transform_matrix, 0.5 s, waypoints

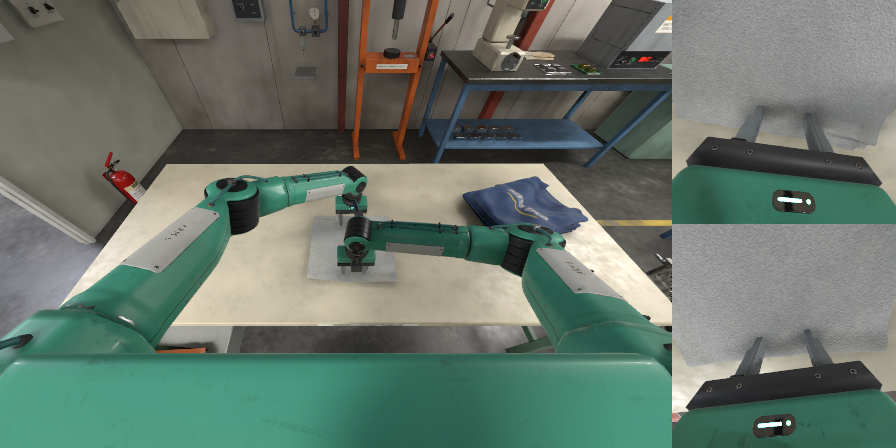R 470 -60 819, 0 0 -100, 2 -100 0, 58. L 676 -55 819, 0 0 -100, -2 100 0, 58. Base. Head 0 52. Camera 131 -1 1499, 62 0 -79, 0 -100 0
right matrix: 1.000 0.016 0.003 0.470 0.016 -1.000 0.001 -0.060 0.003 -0.001 -1.000 0.819; gripper: 0.058
left matrix: -1.000 -0.025 -0.004 0.676 -0.025 1.000 -0.004 -0.055 0.004 -0.004 -1.000 0.819; gripper: 0.058
base: 0.000 0.000 0.000
head: 0.000 0.901

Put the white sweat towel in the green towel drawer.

right matrix: 1.000 0.005 0.003 0.469 0.005 -1.000 0.002 -0.059 0.003 -0.002 -1.000 0.817; gripper: 0.049
left matrix: -1.000 -0.012 -0.003 0.676 -0.012 1.000 -0.005 -0.055 0.003 -0.005 -1.000 0.818; gripper: 0.050
head: 0.002 0.901
